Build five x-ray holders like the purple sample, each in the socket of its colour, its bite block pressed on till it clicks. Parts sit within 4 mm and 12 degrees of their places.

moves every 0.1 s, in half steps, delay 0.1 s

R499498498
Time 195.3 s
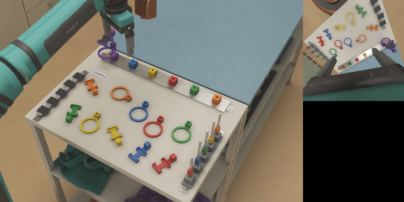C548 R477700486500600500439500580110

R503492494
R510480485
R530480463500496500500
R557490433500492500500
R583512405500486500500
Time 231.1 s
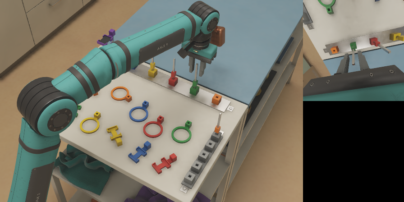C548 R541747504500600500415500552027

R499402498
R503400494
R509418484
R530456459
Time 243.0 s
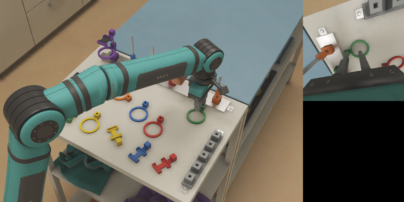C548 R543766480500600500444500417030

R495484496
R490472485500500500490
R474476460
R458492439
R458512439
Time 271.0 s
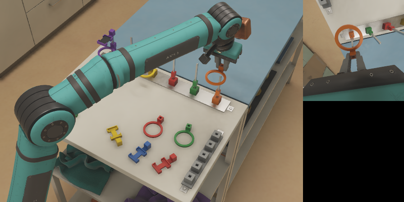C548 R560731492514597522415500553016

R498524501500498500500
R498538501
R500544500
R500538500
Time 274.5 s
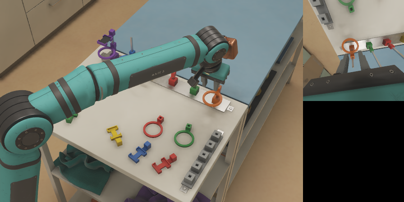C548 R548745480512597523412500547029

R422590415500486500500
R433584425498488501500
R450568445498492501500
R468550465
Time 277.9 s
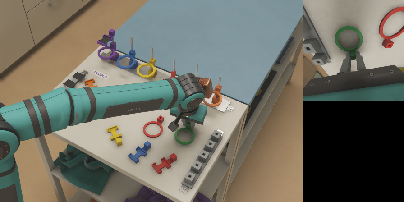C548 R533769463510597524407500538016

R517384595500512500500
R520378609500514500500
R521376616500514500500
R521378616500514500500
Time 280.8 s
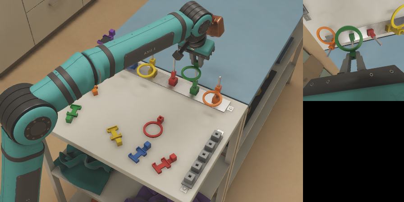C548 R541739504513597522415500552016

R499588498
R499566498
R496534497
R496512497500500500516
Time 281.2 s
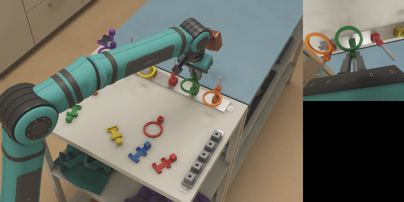C548 R541754504513597522415500552016

hold
hold
hold
hold
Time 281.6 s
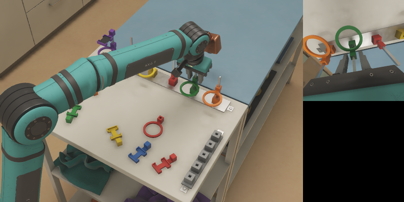C548 R541756503513597522415500552032

hold
R499482498
R499466498
R496448493
R490444485
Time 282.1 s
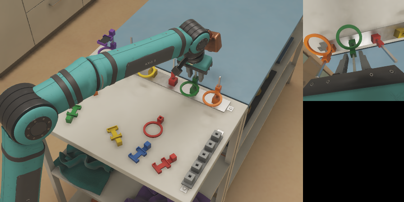C548 R541752503513597522415500552032

R473462462500502500500
R453488437500502500497
R432518407500504500500
R419538391500504500500
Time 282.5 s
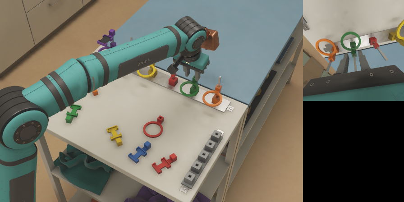C548 R536747496514597522415500553029

R410552387500506500500
R404556393
R403556412500504500500
R408552434
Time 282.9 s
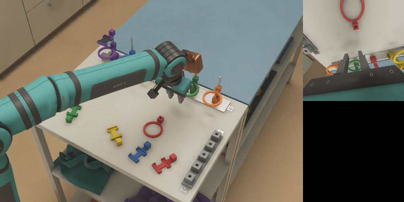C548 R520756477514597522417500556029

R434548461
R460542481
R485528492
hold
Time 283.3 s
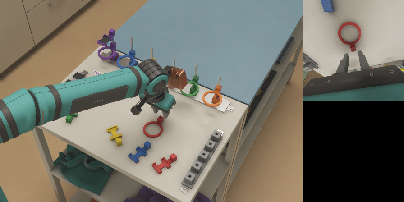C548 R509765471515597522417500556029

hold
R499496498500502500500
hold
hold
R498510501
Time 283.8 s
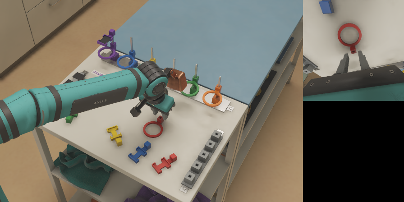C548 R509766470515597521418500557029

R498522501
R498534501
R499532498
R499522498
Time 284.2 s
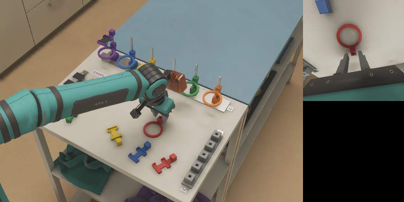C548 R509769471514597521418500557029

hold
hold
R497498499499500498482
hold
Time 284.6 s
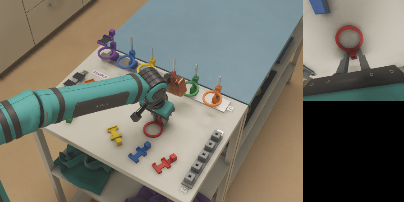C548 R509772471515597521418500557029

hold
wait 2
R500498500500500500493
hold
R499498498500500500504
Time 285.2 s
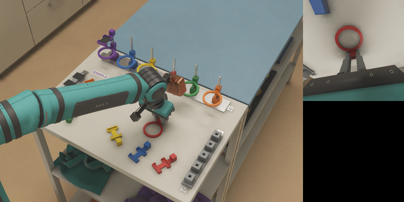C548 R509772471515597521418500557016

hold
hold
hold
hold
R501480506
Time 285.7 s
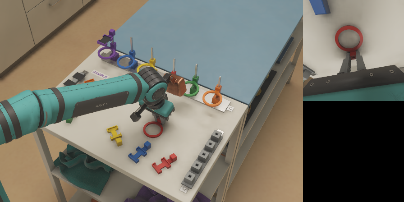C548 R509772471515597521418500557016

R504460516
R510430544
R518408572500498500500
R526394599500496500500
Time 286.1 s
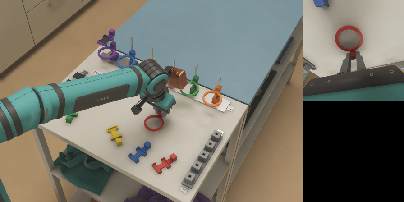C548 R511763477515597521418501557016

R530390615500494500500
R534392622503494501500
R533394625503494501500
R532400619
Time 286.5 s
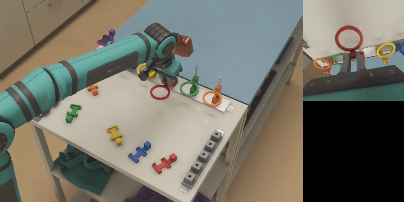C548 R516746495514597521416500554016

R529412609500496500500
R522440583
R515468558
R507488530
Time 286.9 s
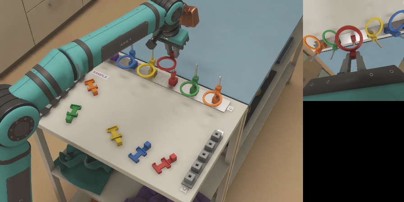C548 R521733513513597521415500553016

hold
hold
hold
R501512497
R502526499
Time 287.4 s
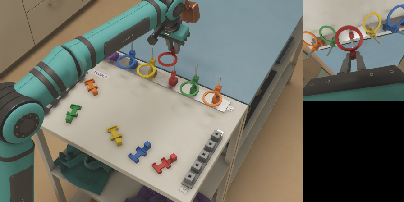C548 R521732516513597522415500553016

R502540499
R502544499
R499544498
R498544496
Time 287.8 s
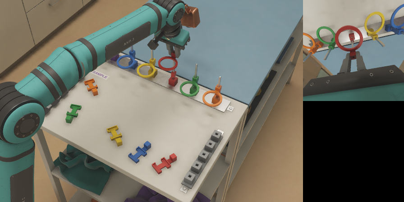C548 R522738516513597522415500553016

R498556496
R498570496
R498568496
R496554497
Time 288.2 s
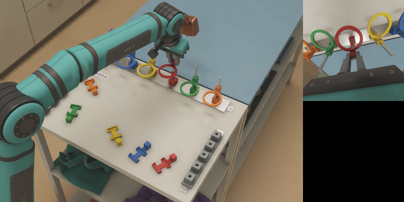C548 R522748516513597522415500553016

R498528496
R498512496502498499516
R499500498
hold
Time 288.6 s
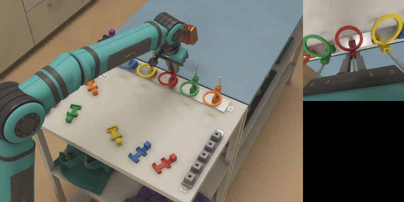C548 R521755515513597522415500552027

hold
hold
hold
R497482495
R493468488500502500500
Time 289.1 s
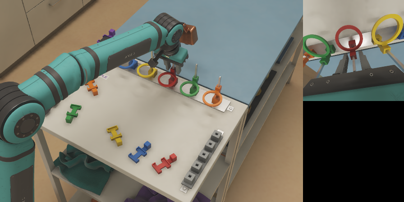C548 R521756515514597522414500552032

R477462465498508501500
R453470439495514503500
R421488416492522506500
R393508406489528508497
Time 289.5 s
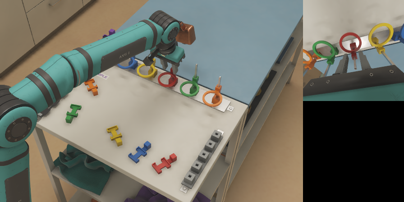C548 R517750509514597520417500556032

R368522423488534511500
R352526452488536511500
R343528487488536511500
R338528507489534513500
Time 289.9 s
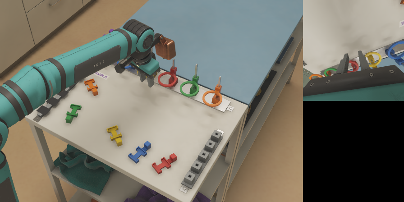C548 R491755497511599510432500574029

R339528521489534513500
R340528527490534515500
R349528527491532514500
R363530524494528514500
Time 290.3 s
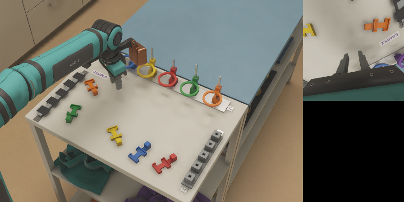C548 R466759500506600503447501585029

R398530516497520511500
R431528512498512508500
R467518506
R486508503
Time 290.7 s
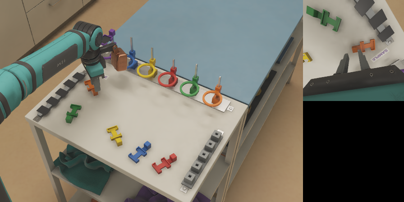C548 R449765503501600500457500590029

hold
hold
hold
R499508498
R499520498
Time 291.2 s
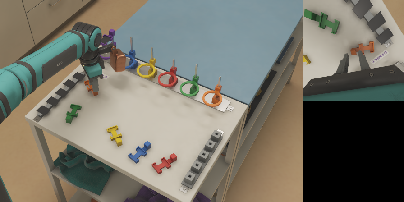C548 R448766504500600500457500590029

R499530498
R499528498
R501518497
hold
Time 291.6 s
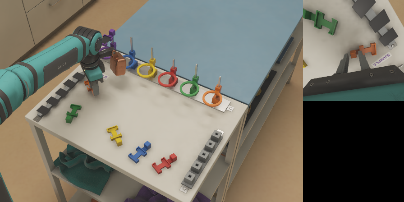C548 R448770504500600500457500590029

hold
R499498498500500500471
hold
hold
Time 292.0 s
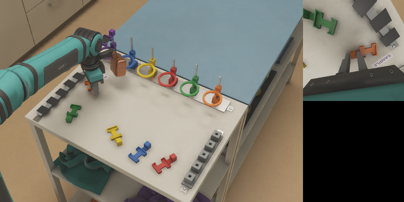C548 R449771504500600500457500590016

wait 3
R505482497500498500500
R518462495500492500500
R550436491502468499500
R586420488502440499500
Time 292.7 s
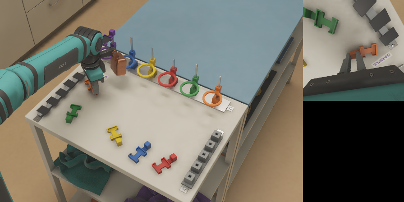C548 R449769503500600500456500590016

R620414483500416500500
R640418482499404498500
R651426480499400498500
R654434479501398497500
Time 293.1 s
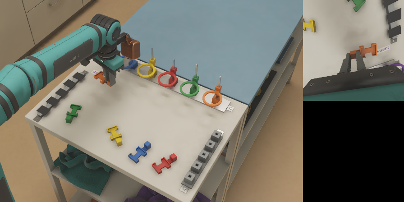C548 R467755501499600500422499563016

R657442479500398500500
R659448478500398500500
R660450480499398498500
R661454479499398498500
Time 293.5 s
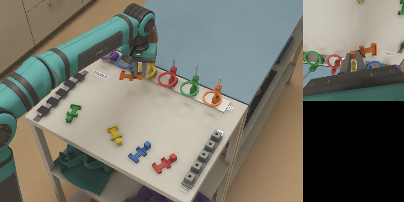C548 R495745498499600500400499506016

R660454477499396498500
R661454479500398500500
R661454479500398500500
R658456481500406500500
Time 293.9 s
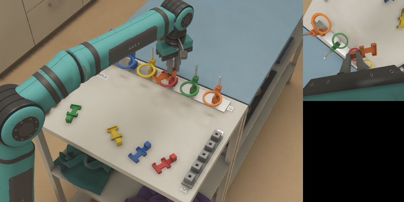C548 R523737495499600500415500447016

R651462480499432498500
R635468482499464498500
R603482485
R568496491
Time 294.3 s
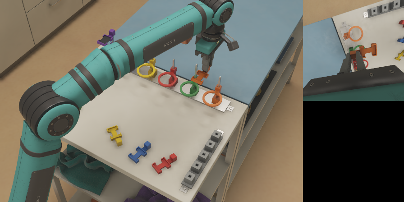C548 R550730492499600500447500415016

R532504496
hold
hold
hold
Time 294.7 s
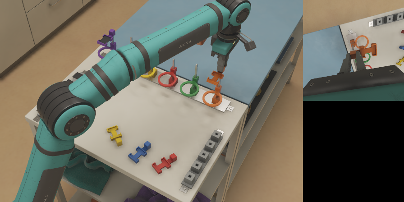C548 R559730491500600500447500415016

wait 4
R497496499
hold
hold
R497514499
R498530501
R498544501
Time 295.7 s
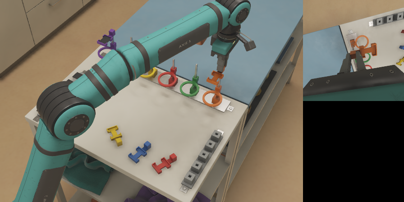C548 R559730491500600500447500415016

R497544499
R499540498502498499500
R497534499
R500532500
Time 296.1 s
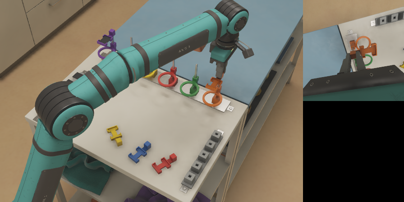C548 R559738491500600500447500415016

R497530499
R500534500
R500540500
hold
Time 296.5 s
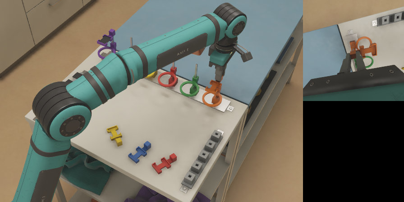C548 R559741491501600501448502415016

hold
hold
R503528501
R500518500
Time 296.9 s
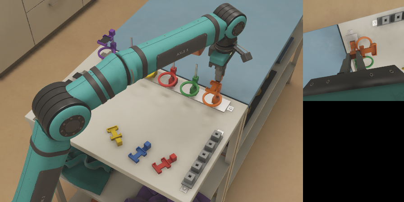C548 R559741491501600501448502415016

R500506500
R500498500498500501510
R499496498498500501509
hold
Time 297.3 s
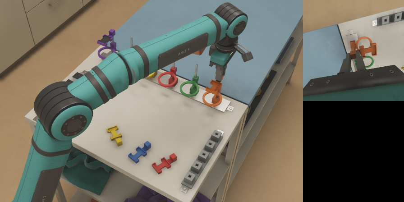C548 R559741491500600500448500415024

hold
hold
hold
hold
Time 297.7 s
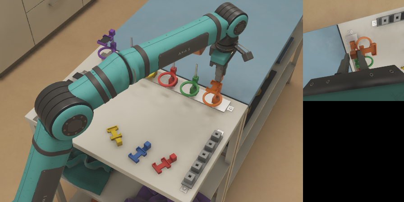C548 R559741491500600500448500415025

R497482499
R496466497
R493448490500502500500
R483444477500504500500
R465460448500508500500
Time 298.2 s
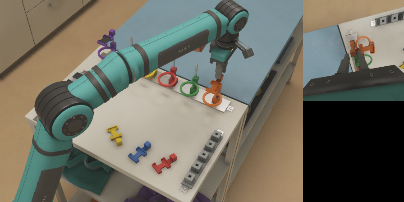C548 R559736491500600500448500415025

R445484418502514499500
R427514394500520500500
R420536384500522500504
R420556384500524500500
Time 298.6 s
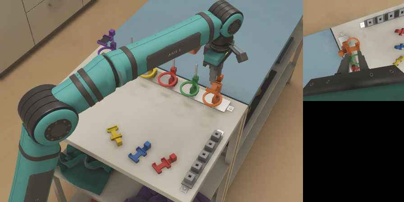C548 R551733479500600500442500419025

R422564385500524500500
R421568386500524500500
R422570388500524500500
R422572388500524500500
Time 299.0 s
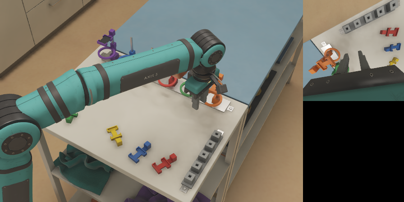C548 R538744459500600501431500428029

R425572390498524501500
R430570399498522501500
R439566412498520501500
R454554436
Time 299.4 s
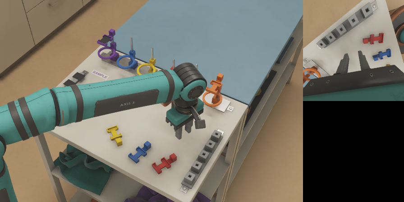C548 R525757440500600500421500439029

R471540459500508500500
R485522481
R494508492
hold
